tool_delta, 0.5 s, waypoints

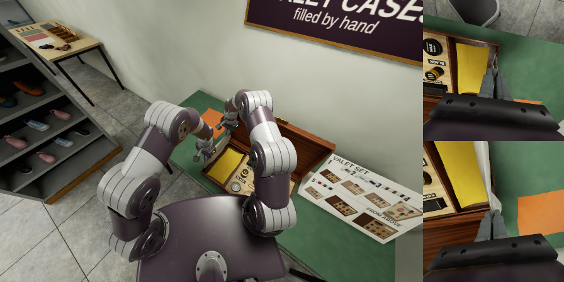R 101 695 541, 0 100 1, -80 -1 60, 8. L -29 696 376, 1 100 1, -80 0 60, 9. Base. Head -8 55. Camera 1672, 0 82 57, 100 0 0

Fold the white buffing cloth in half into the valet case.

R500500500500500500497 L500500500500500500496 B500500500
